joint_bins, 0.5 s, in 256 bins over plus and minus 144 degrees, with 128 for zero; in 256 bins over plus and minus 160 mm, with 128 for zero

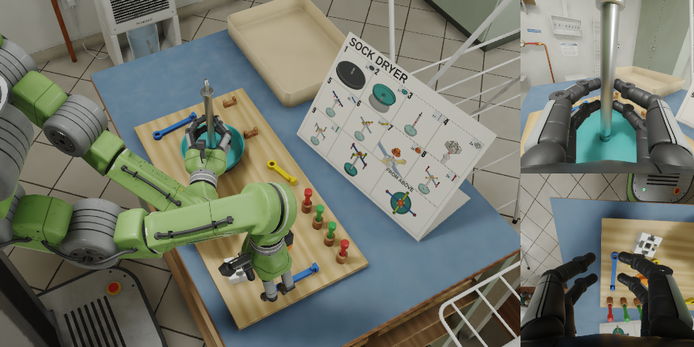R joints 30 -20 77 57 117 152 -7, 426 -397 138, 0 0 -100, -7 100 0, 31, tips 18 -24 147, 18 24 146, -18 24 146, -18 -24 146. L joints -53 26 24 16 42 144 -30, 505 23 130, 51 86 2, 86 -51 1, 13, tips 19 14 146, 18 -15 146, -18 -15 146, -18 14 146. Torso joints 770. Base. Camera 190 -810 1108, 29 53 -80, 88 -47 0

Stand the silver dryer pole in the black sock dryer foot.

128 128 128 128 128 128 128 64 128 128 128 128 128 128 128 128 128 128 128 128 128 129 127 128 128 128 128 31 128 146 137 128 101 142 128 103 141 128 152 140 128 128 128 128
